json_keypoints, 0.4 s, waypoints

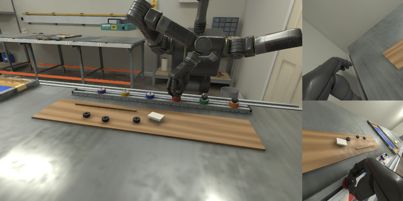R 475 -73 45, 1 1 -100, 56 -83 0, 16, tips 9 31 123, 24 59 124, 6 66 125, -10 41 58, -21 40 53. L 505 384 332, 0 0 -100, -100 0 0, 96, tips 15 12 123, 21 -106 124, 4 -106 125, -13 -107 122, -28 -104 102. Base. Camera 1186 -52 337, -89 -17 -42, -20 98 2
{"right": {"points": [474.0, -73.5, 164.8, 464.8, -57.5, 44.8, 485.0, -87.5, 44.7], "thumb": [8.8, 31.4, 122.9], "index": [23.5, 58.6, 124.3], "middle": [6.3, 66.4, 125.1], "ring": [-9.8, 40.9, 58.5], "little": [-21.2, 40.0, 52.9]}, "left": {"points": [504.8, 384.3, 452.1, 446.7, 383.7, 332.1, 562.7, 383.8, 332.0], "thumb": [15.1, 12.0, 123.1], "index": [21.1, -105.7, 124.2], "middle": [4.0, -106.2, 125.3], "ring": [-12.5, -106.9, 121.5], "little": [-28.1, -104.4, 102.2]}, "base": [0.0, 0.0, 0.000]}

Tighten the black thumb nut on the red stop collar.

{"right": {"points": [473.4, -73.7, 164.6, 470.3, -64.5, 44.6, 477.9, -82.9, 44.6], "thumb": [22.2, 54.6, 113.7], "index": [21.6, 49.4, 121.1], "middle": [5.1, 48.8, 117.7], "ring": [-9.9, 41.7, 56.3], "little": [-21.4, 41.7, 51.2]}, "left": {"points": [504.3, 383.7, 452.4, 446.2, 383.2, 332.5, 562.2, 383.2, 332.4]}, "base": [-0.1, 0.0, 0.000]}
